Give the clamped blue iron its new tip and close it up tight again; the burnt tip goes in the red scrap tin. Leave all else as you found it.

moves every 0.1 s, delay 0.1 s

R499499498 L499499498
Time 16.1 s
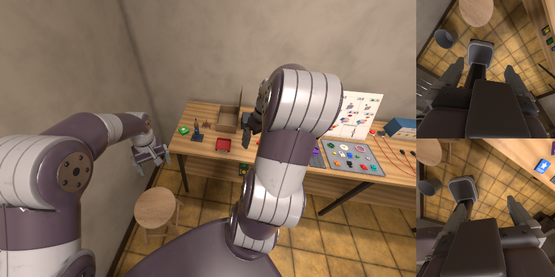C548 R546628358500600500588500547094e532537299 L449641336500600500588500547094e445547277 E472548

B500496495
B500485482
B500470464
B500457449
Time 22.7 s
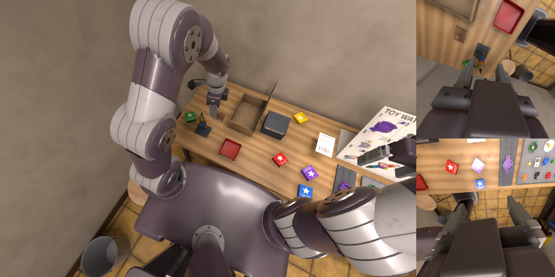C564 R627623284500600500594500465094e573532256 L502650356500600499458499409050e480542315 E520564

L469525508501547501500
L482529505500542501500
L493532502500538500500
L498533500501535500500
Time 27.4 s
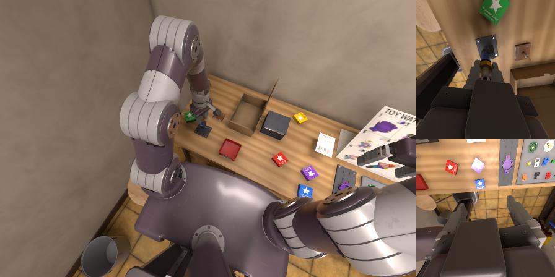C564 R627623284500600500594500465094e573532256 L491677360499600500560501580026e481557331 E520564

L498499499501437499500
L498499499501438499500
L498499499501438500500
L498499499500437500500
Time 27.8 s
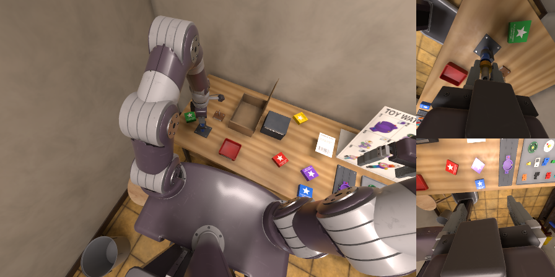C564 R627623284500600500594500465094e573532256 L491677360500600500475500597026e481557330 E520564

L498499499500437500500
L498499499500441500500
L498499499500462500500
hold
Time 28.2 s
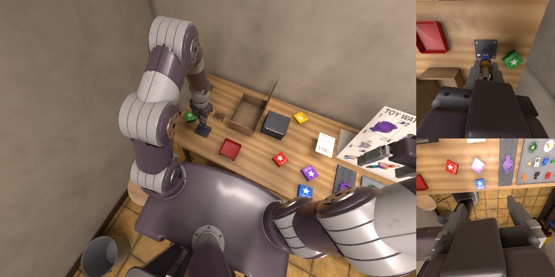C564 R627623284500600500594500465094e573532256 L491677360500600500415500553026e481557330 E520564

hold
L498499499500500500500
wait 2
L498499499500501500510
L498499499500501500509
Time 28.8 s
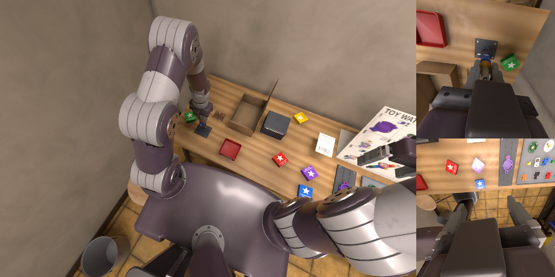C564 R627623284500600500594500465094e573532256 L491677360500600500414500551026e481557330 E520564

hold
hold
L500500500500504500500
L500500500500525500500
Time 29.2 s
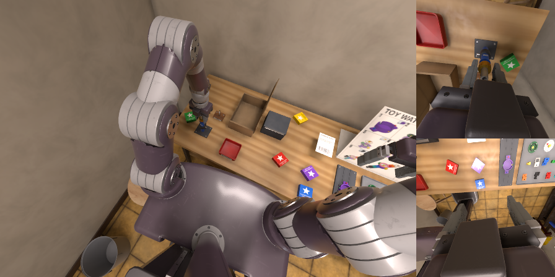C564 R627623284500600500594500465094e573532256 L491677360500600500414500551035e481557331 E520564

L499499499500548500500
L499499499500560500500
L499499499500562500500
L499499499500563500500
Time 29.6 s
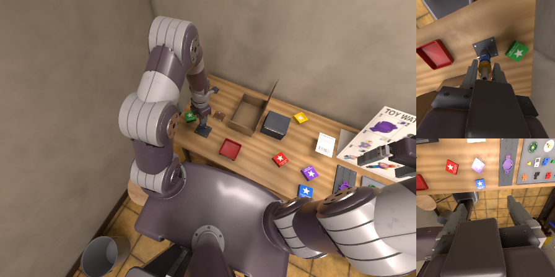C564 R627623284500600500594500465094e573532256 L491677360500600500464500593035e481557330 E520564

Re500501500 L499499499500563500500e501498503
L499500499500562500500
L500500499500562500500
L500499500500562500500
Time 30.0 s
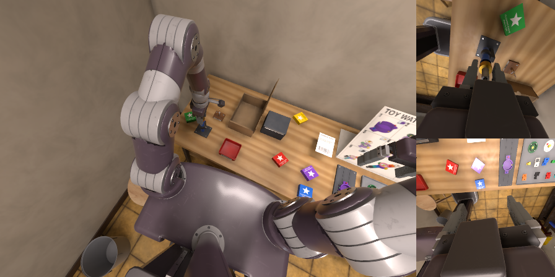C564 R627623284500600500594500465094e573533256 L491677360500600500551500586035e482557331 E520564

L499499500500562500500
L499499499500562500500
L499499499500562501500
L499499499500562501500
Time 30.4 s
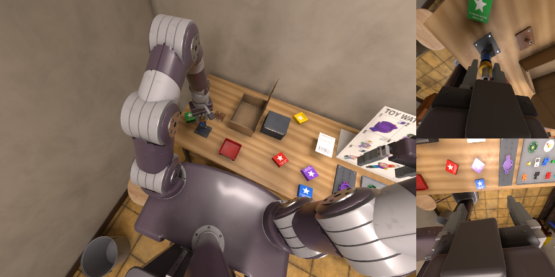C564 R627623284500600500594500465094e573533256 L491677360500600500599500514035e482557331 E520564

L499500499500563500500
L500500499500562500500
L499499499500562500500
L499499499500563501500
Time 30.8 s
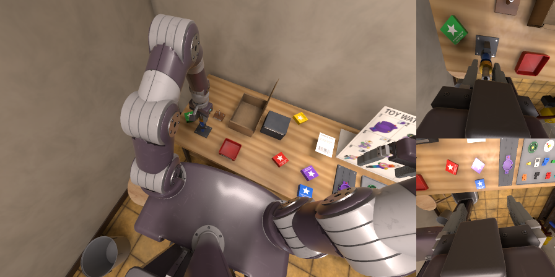C564 R627623284500600500594500465094e573533256 L491677360500600501573501432035e482557331 E520564

L499499499500563501500
L500499499500562500500
L500499500500562500500
L499499500500562500500
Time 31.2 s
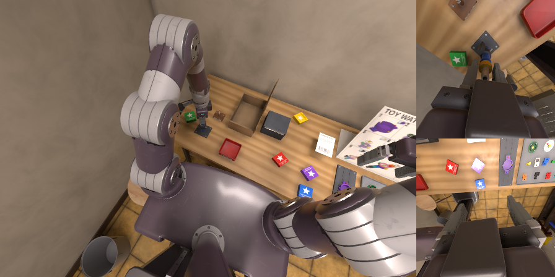C564 R627623284500600500594500465094e573533256 L491677360500600500492500400035e481557331 E520564

L499499499500562501500
L499499499500563501500
L499500499500563500500
L499500499500562500500
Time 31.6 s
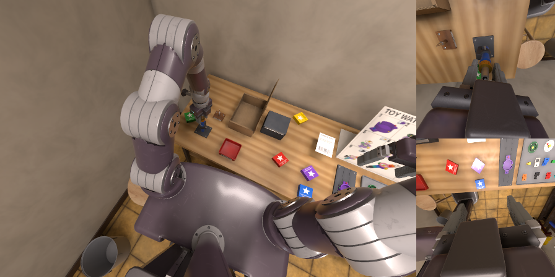C564 R627623284500600500594500465094e573533256 L491677360499600500417500444035e482557331 E520564

L499499499500558500500
L499499499500537500500
L499499499500515500500
hold
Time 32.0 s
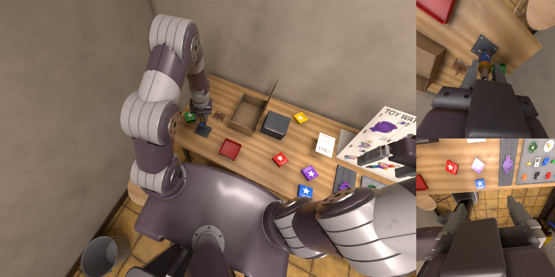C564 R627623284500600500594500465094e573533256 L491677360500600500400500508035e482557331 E520564

hold
L500499500500500500465
hold
hold
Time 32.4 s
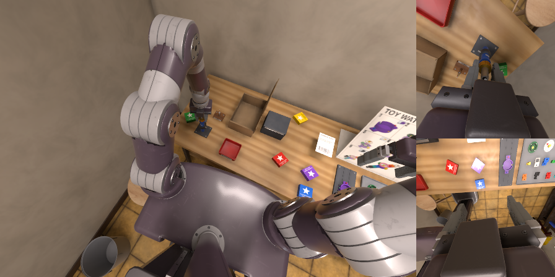C564 R627623284500600500594500465094e573533256 L491677360499600500400500509026e481557331 E520564

hold
L498499499500495500500
L498499499500475500500
L498499499500452500500
